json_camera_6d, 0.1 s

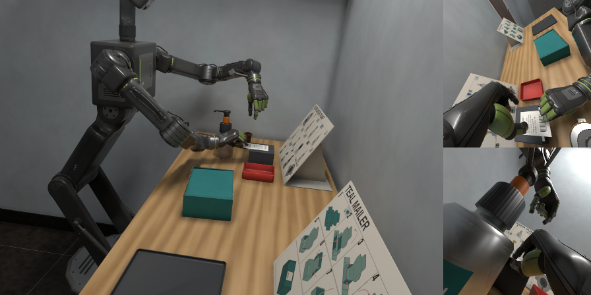R 104 -11 1640, 77 49 41, 58 -80 -14, 0, tips 15 39 125, 16 55 126, 6 43 74, -10 40 66, -21 39 60. L 138 -145 1595, -8 94 32, -29 -33 90, 26, tips 15 -18 125, 15 -75 125, 7 -43 74, -10 -40 66, -21 -39 59. Base. Camera 1394, 8 -94 -32
{"right": {"position": [0.104, -0.011, 1.640], "rotation": [-0.261, -0.348, 0.901, 0.581, -0.802, -0.142], "gripper": 0.000, "thumb": [0.015, 0.039, 0.125], "index": [0.016, 0.055, 0.126], "middle": [0.006, 0.043, 0.074], "ring": [-0.010, 0.040, 0.066], "little": [-0.021, 0.039, 0.060]}, "left": {"position": [0.138, -0.145, 1.595], "rotation": [-0.953, 0.020, -0.303, -0.292, -0.332, 0.897], "gripper": 0.026, "thumb": [0.015, -0.018, 0.125], "index": [0.015, -0.075, 0.125], "middle": [0.007, -0.043, 0.074], "ring": [-0.010, -0.040, 0.066], "little": [-0.021, -0.039, 0.059]}, "base": [0.000, 0.000, 0.000]}

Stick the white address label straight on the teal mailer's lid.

{"right": {"position": [0.105, -0.010, 1.640], "rotation": [-0.260, -0.348, 0.901, 0.582, -0.801, -0.142], "gripper": 0.000, "thumb": [0.016, 0.048, 0.121], "index": [0.018, 0.045, 0.122], "middle": [0.006, 0.043, 0.072], "ring": [-0.010, 0.040, 0.064], "little": [-0.021, 0.039, 0.058]}, "left": {"position": [0.139, -0.145, 1.595], "rotation": [-0.953, 0.020, -0.303, -0.292, -0.331, 0.897], "gripper": 0.026, "thumb": [0.015, -0.019, 0.125], "index": [0.015, -0.075, 0.125], "middle": [0.007, -0.043, 0.074], "ring": [-0.011, -0.040, 0.066], "little": [-0.021, -0.039, 0.059]}, "base": [0.000, 0.000, 0.000]}
